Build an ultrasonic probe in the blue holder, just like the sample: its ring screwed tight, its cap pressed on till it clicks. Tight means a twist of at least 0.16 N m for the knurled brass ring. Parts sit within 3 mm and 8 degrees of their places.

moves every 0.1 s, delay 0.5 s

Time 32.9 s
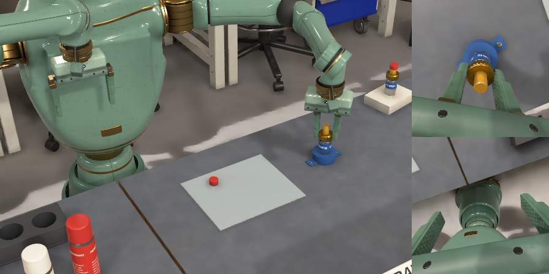C534 R424689562500600500408500461110e353641550 L567734590500600500408500540035e551677661

L500500500500557500500
L500500500500557500500
L500500501500558500500
L500500501500555500500
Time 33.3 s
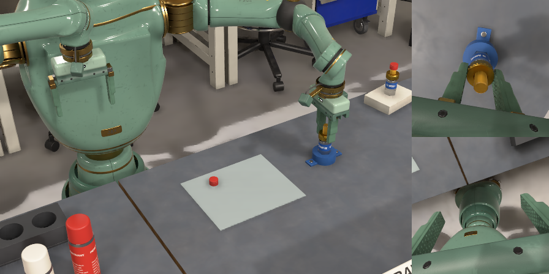C534 R424689562500600500408500461110e353641550 L567734590500600500478500598035e551679660

L500500500500545500500
L499500500500532500512
L500500500500517500500
hold
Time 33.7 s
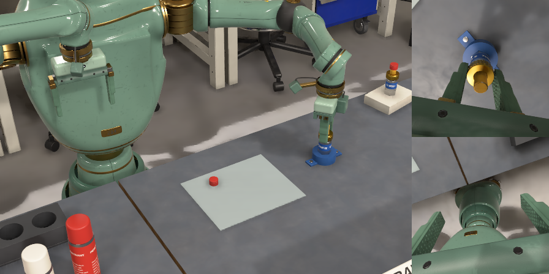C534 R424689562500600500408500461110e353641550 L567734590500600501557499582035e551681660

L500499501
L499499501500498500500
L499499501500489500500
L500500500500477500500
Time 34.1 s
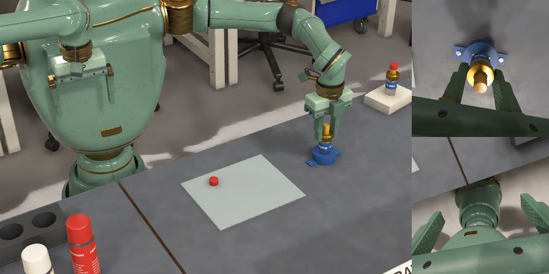C534 R424689562500600500408500461110e353641550 L567734590500600500592500540037e551683660

L500500500499462500500e500495502
L500499500499450500500
L500498501500444500500
L499500501500443500500
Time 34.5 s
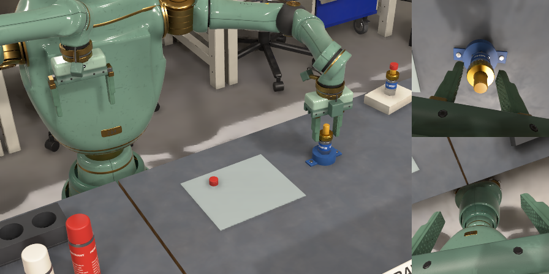C534 R424689562500600500408500461110e353641550 L567734590500600501593500537047e551683660

L500500500500443500500
L500500501500442500500
L499498500500442500500e500493500
L499499500500443500500
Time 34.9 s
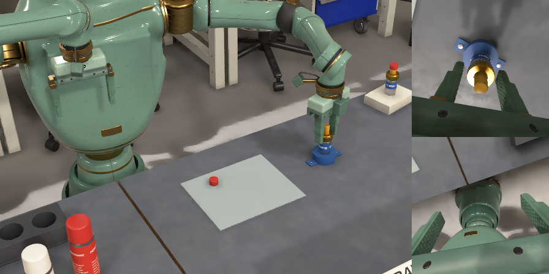C534 R424689562500600500408500461110e353641550 L567734590500600500556500583047e551681661

L500499500500444500500
L500500501500443500500
L500500501500443500500
L499499500500443500500
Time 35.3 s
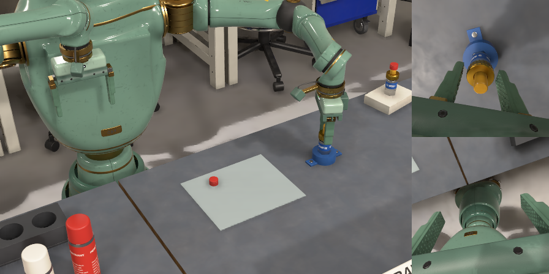C534 R424689562500600500408500461110e353641550 L567734590500600500486500599047e551680661

L499499500499443500500
L500499500499442500500e500492501
L500499501500443500500
L500499500500443501500
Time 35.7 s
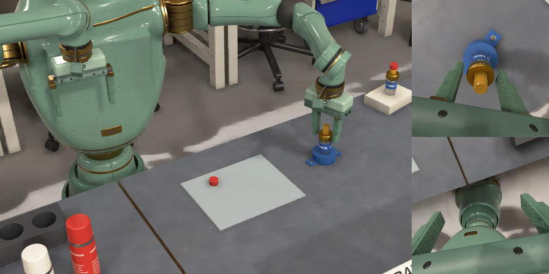C534 R424689562500600500408500461110e353641550 L567734590500600500418500557047e551678661

L499500500500443500500
L500500501500443500500
L500499501500443500500
L500499501499443500500
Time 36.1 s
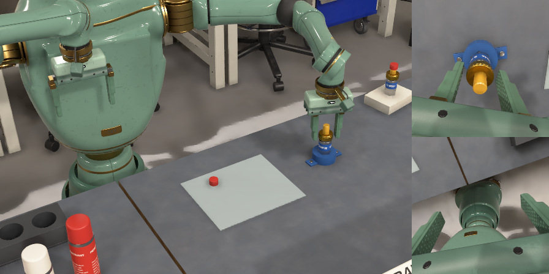C534 R424689562500600500408500461110e353641550 L567734590500600500403500477047e551676661

L499499500500442500500
L499499501500445500500e500493498
L500499500500455500500
L500499500499468500500
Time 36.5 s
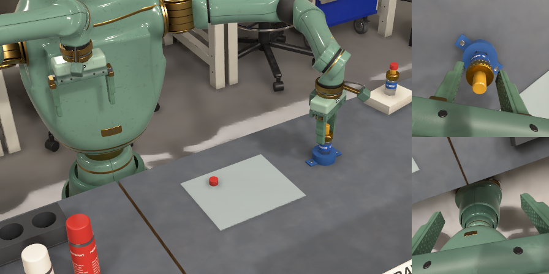C534 R424689562500600500408500461110e353641550 L567734590500600500461500408047e551674660

L500499501500483500500
hold
hold
L499500500
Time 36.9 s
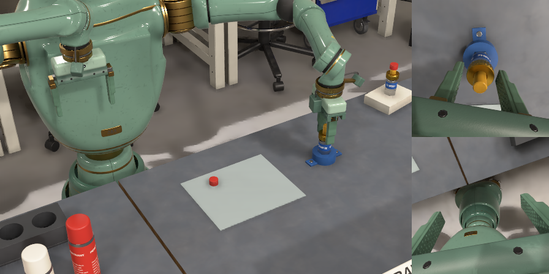C534 R424689562500600500408500461110e353641550 L567734590500600500531500405047e551672660

L499500500499500500483
hold
L500499500500500500500
hold
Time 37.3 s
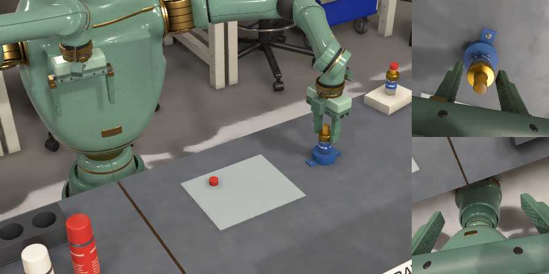C534 R424689562500600500408500461110e353641550 L567734590500600500558500419047e551671660

L500500501500502500500
L500500501500511500500
L500500500500522500490
L500500500500538500500
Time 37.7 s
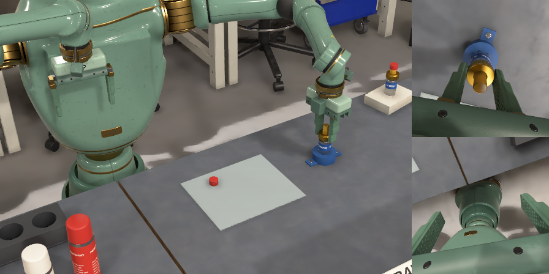C534 R424689562500600500408500461110e353641550 L567734590500600500558500419036e551671660

L500500500500550500500
L500500500500556500500
L500500500499557500500
L500500500499558500500e500502502
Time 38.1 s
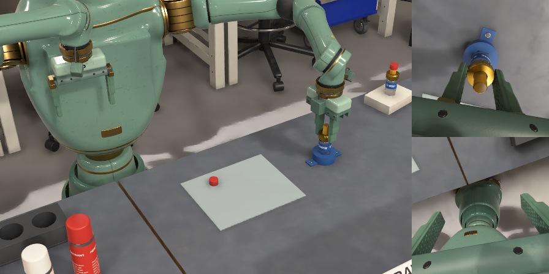C534 R424689562500600500408500461110e353641550 L567734590500600500553500415036e551671660

L500500500500557500500
L500500500500557500500
L499500500500557500500
L499500500500557500500
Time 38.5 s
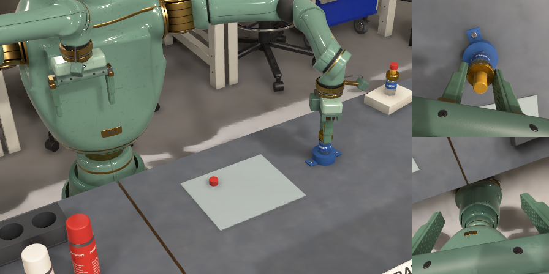C534 R424689562500600500408500461110e353641550 L567734590500600500479500402036e551674660

L499500500500557500500
L499500500500557500500
L499500500500557500500
L499500500500558500500e500501500
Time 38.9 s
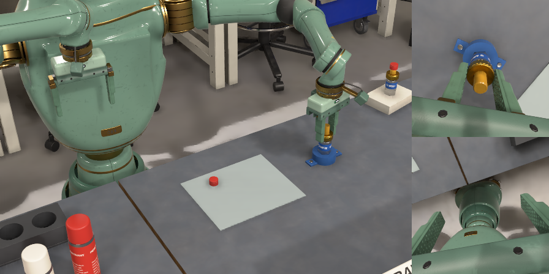C534 R424689562500600500408500461110e353641550 L567734590500600500419500441036e551675661

L499500500500558500500
L499500500500557500500
L499500500500557500500
L499500500500557500500
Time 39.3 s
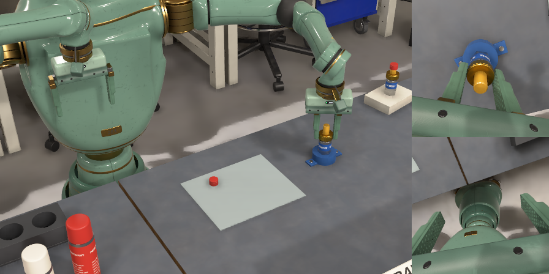C534 R424689562500600500408500461110e353641550 L567734590500600500402500520036e551677661

L499500500500558500500
L499500500500558500500
L499500500500557500500
L499500500500557500500e500502499
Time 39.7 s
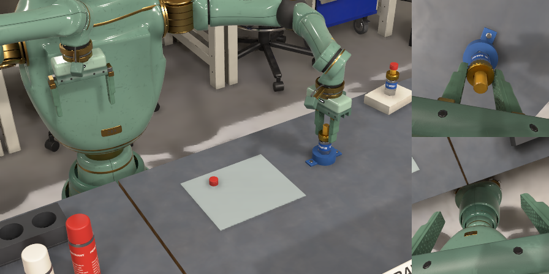C534 R424689562500600500408500461110e353641550 L567734590500600500449500586036e551678661

L500500500500556500500
L500500500500545500500
L500500500500532500511
L500500501500516500500
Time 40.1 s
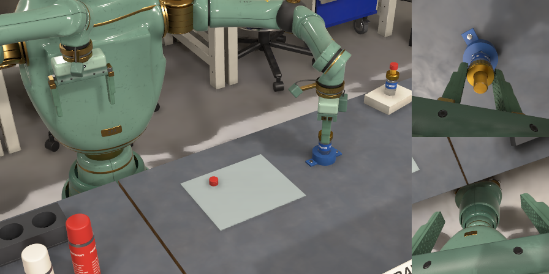C534 R424689562500600500408500461110e353641550 L567734590500600500529500596036e551681661

L500499501500505500500
hold
L500499500500498500500
L500500500500489500500
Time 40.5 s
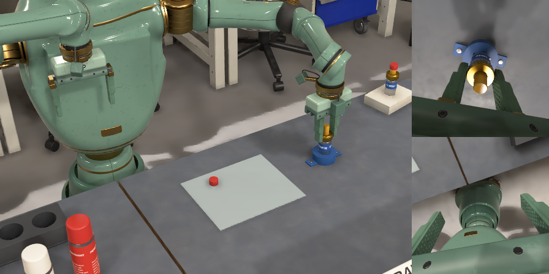C534 R424689562500600500408500461110e353641550 L567734590500600500588500548036e551682660

L499500500500477500500
L500499501500462500500
L500499501499450500500
L500499501499445500500
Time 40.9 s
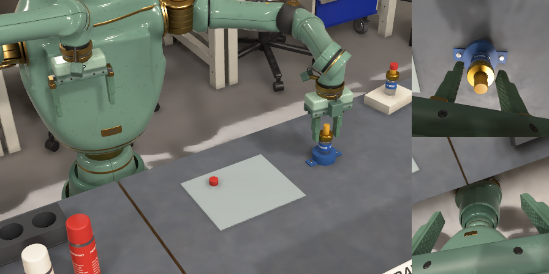C534 R424689562500600500408500461110e353641550 L567734590500600500594500535047e551682660

L499499500500443500500
L499499500500443500500e500493500
L499500500500443500500
L500499500500443500500
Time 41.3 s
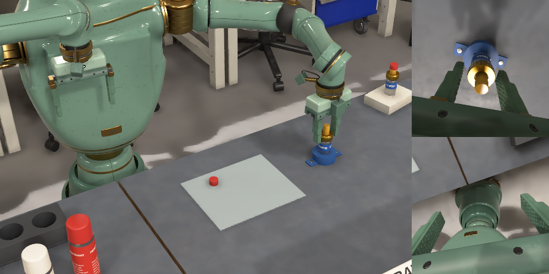C534 R424689562500600500408500461110e353641550 L567734590500600501578500563047e551682660

L500500500500444500500
L500500500500444500500
L499499501500443500500
L499499501500442500500
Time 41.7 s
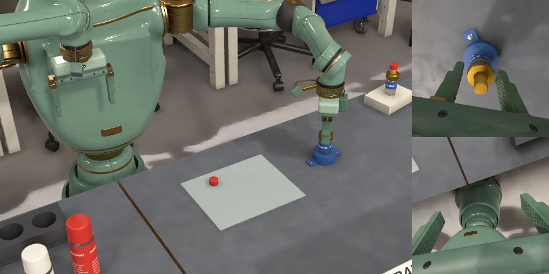C534 R424689562500600500408500461110e353641550 L567734590500600500507500600047e551680661

L500500501500443500500e500493500
L500499500499443500500
L500499500499443500500
L499499501500443501500
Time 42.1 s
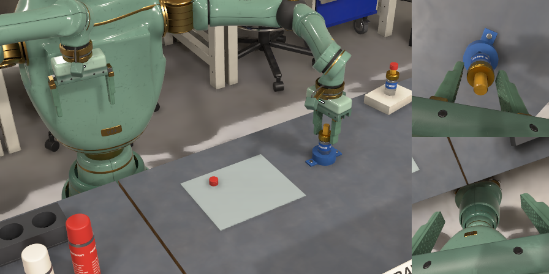C534 R424689562500600500408500461110e353641550 L567735590500600500424500565047e551678661

L499499501500443501500
L500499500500443500500
L500500500500443500500
L500500500500443500500e500494498
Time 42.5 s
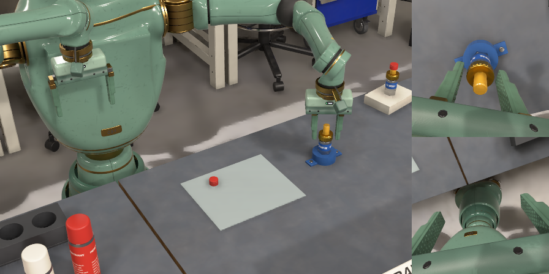C534 R424689562500600500408500461110e353641550 L567735590500600500400500497047e551676661

L500499501500443500500
L500499501500443500500
L499499501500445500500
L499499500500456500500
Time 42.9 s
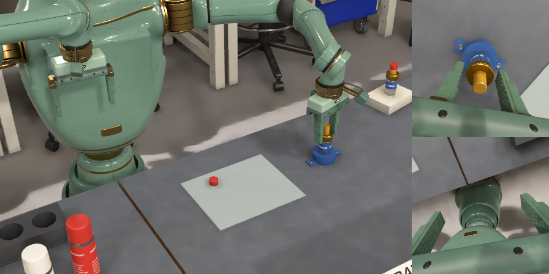C534 R424689562500600500408500461110e353641550 L567734590500600500443500418047e551675660

L500499500500469500500
L500500501500483500500
hold
hold
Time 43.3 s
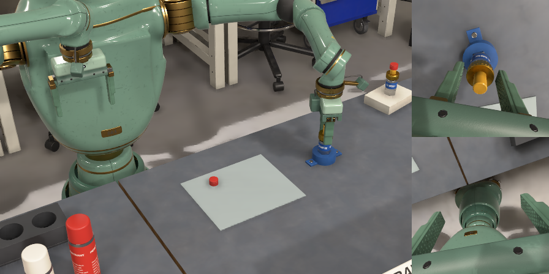C534 R424689562500600500408500461110e353641550 L567735590500600500523500403047e551672660

L500499500
L500499500500500500483
hold
hold
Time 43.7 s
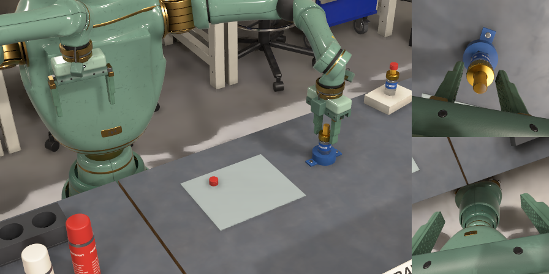C534 R424689562500600500408500461110e353641550 L567735590500600501558501419047e551672660

hold
L500499500500502499500
L500499500500511499490
L500499500500523500500
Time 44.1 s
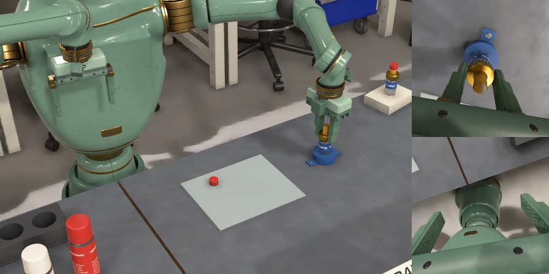C534 R424689562500600500408500461110e353641550 L567734590500600500558501419036e551672660

L500499500499538500500e500500502
L500499500499550500500
L500499500500556500500
L500500500500557500500
L500500500500558500500
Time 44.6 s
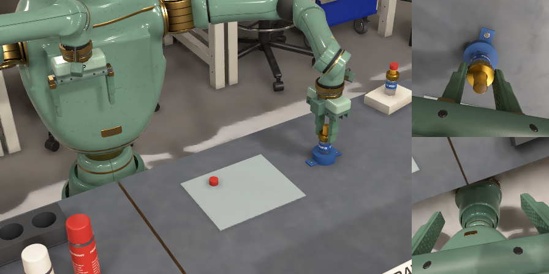C534 R424689562500600500408500461110e353641550 L567734590500600501544501410036e551672660

L500499500500557500500
L500499500500557500500
L500500500500557500500
L499500500499558500500e500500502
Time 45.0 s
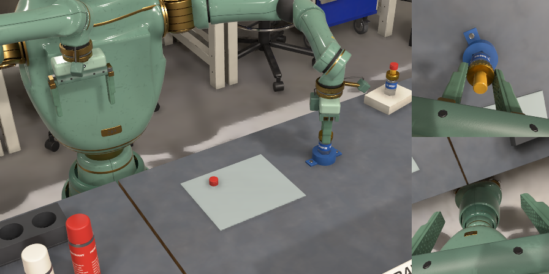C534 R424689562500600500408500461110e353641550 L567734590500600500479500402036e551673660

L499500500500557500500
L499500500500558500500
L500499500500557500500
L500499500500557500500
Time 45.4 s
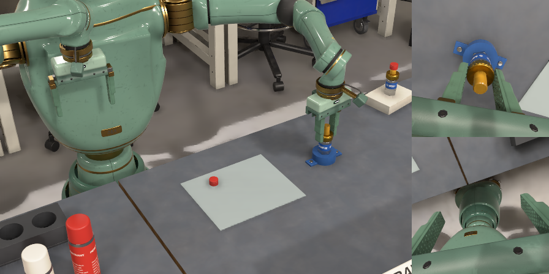C534 R424689562500600500408500461110e353641550 L567735590500600500409500459036e551676660

L499500500500558500500
L499500500500558500500
L499500500500557500500
L500500500500557500500
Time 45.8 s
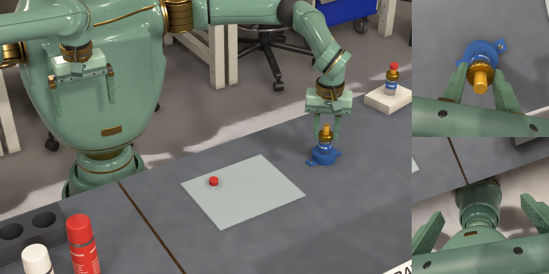C534 R424689562500600500408500461110e353641550 L567735590500600500405500530036e551676661

L500500500500556500500
L500500500499557500500e500502502
L500500500499557500500
L499499500500557500500
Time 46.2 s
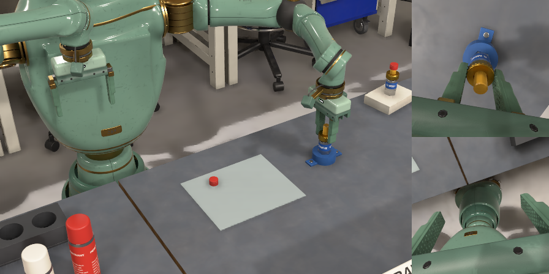C534 R424689562500600500408500461110e353641550 L567735590500600500469500595036e551679660

L499499500500556500500
L500500500500546500500
L500500500500533500500
L500500501500518500490
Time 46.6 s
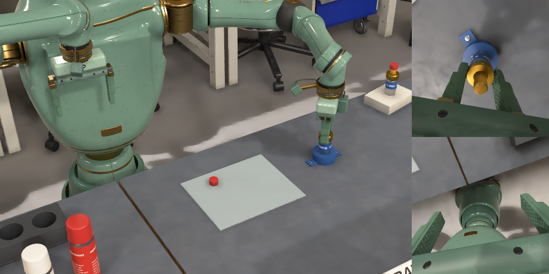C534 R424689562500600500408500461110e353641550 L567735590500600500548500588036e551681660

L499500501499507500490
L499500501499502500490
L499499500500500500500
hold
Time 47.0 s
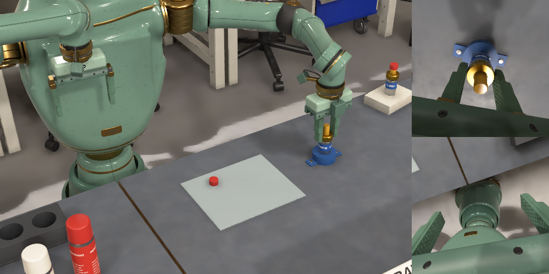C534 R424689562500600500408500461110e353641550 L567735590500600501591500541037e551683660

hold
L500500501500507500500
L500500501500513500500
L500499500500511500500
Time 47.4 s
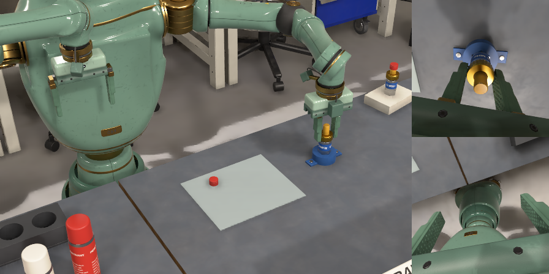C534 R424689562500600500408500461110e353641550 L567735590500600500594500535036e551683660

L500499500
hold
hold
L500499500500501500520
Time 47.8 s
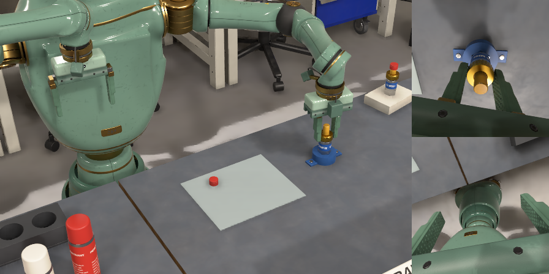C534 R424689562500600500408500461110e353641550 L567735590500600500597500526036e551683660

hold
hold
hold
L499500501
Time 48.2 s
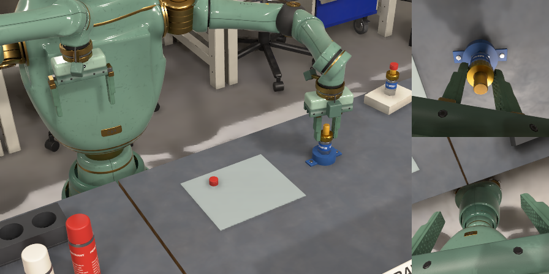C534 R424689562500600500408500461110e353641550 L567735590500600500597500523035e551683660

hold
hold
hold
L500491500500500500489
L500481500
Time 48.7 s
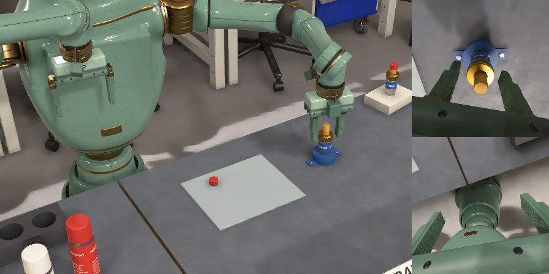C534 R424689562500600500408500461110e353641550 L567735590500600500597500522055e551683660

L497469500
L491463499
L476471493e500486493
L460485488
L451497485
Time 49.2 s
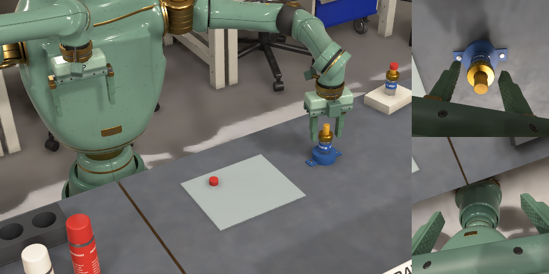C534 R424689562500600500408500461110e353641550 L567732590500600500597500522044e551682660

L449504484
L448512485
L449517485
L450518485
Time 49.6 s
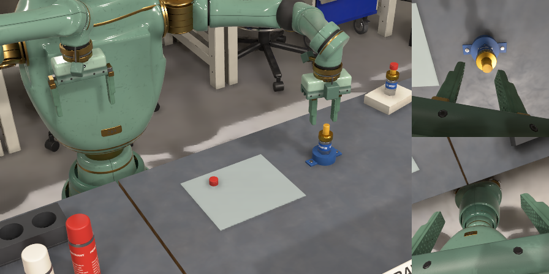C534 R424689562500600500408500461110e353641550 L560720588500600500597500522044e551677658

L451518485
L451518485
L451518485
L451520485
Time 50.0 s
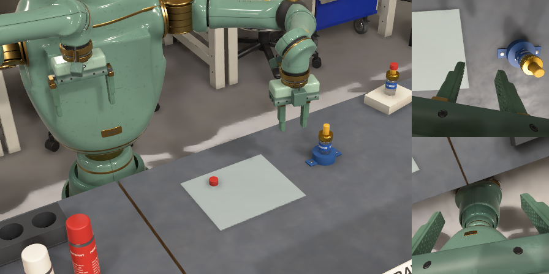C534 R424689562500600500408500461110e353641550 L542722582500600500597499522044e550678652

L453521486
L459521488
L466520490
L476515493
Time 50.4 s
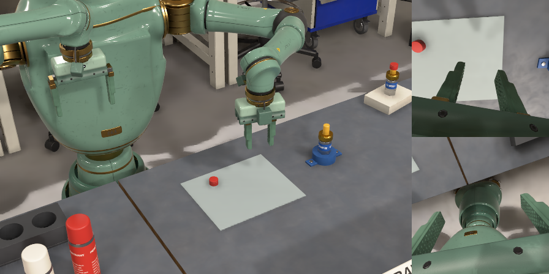C534 R424689562500600500408500461110e353641550 L519731574500600501597500522044e546681638

L485510496
L493504498
hold
hold
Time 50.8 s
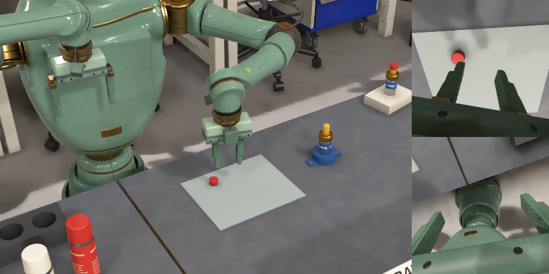C534 R424689562500600500408500461110e353641550 L500740567500600501597500522044e540686626

hold
hold
L500506501
L500512502
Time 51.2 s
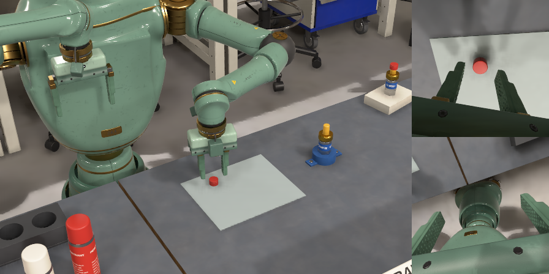C534 R424689562500600500408500461110e353641550 L495744566500600501597500522044e538688623

L500514501
L500512500499500500500
L500508500
L500502501
hold
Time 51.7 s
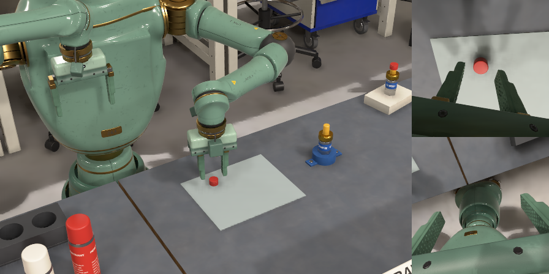C534 R424689562500600500408500461110e353641550 L495746566500600501597500522044e538690624

L500499501500500500460
L500500500500500500460
L500500500500500500470
hold
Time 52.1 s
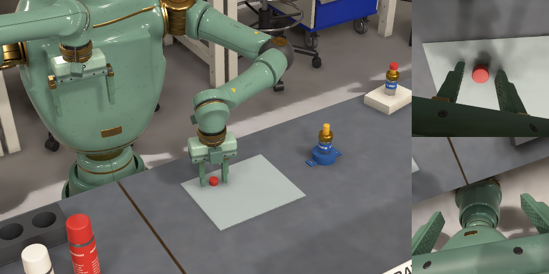C534 R424689562500600500408500461110e353641550 L495750566500600500597500522044e538692624

hold
hold
L501490501
L504481502
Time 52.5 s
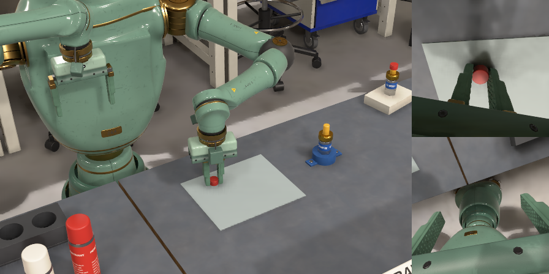C534 R424689562500600500408500461110e353641550 L495750566500600500597500522022e538692624

L517473506500499500500
L531471510500497500500
L542472514500495500500
L546475515501494500500
L548476516501494500500
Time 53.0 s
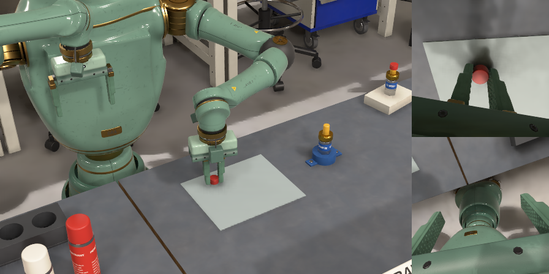C534 R424689562500600500408500461110e353641550 L495747566500600500597500522022e538691624

L549476515501494500500
L549477516500494499500
L549477516500493499500
L549477516500493499500e506487525
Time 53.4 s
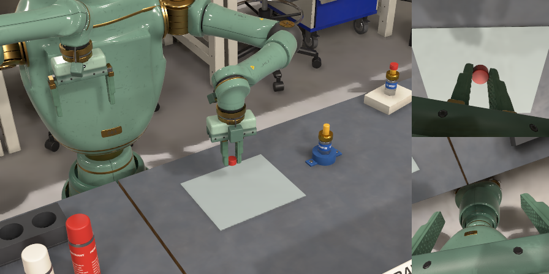C534 R424689562500600500408500461110e353641550 L511735571500600500596501528022e545683636

L549479515501493500500
L550484515500494500500
L551490516500494500500
L547496515500494499500
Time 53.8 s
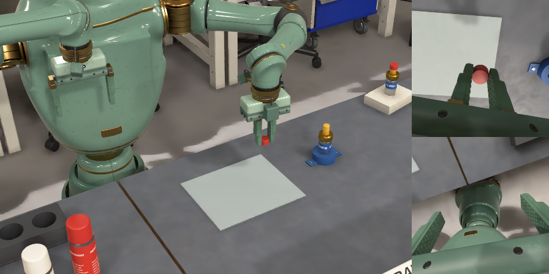C534 R424689562500600500408500461110e353641550 L532725578500600499593500537022e549678648

L541500513500493499500
L530501510500493499500
L518501506500494499500
L508500503
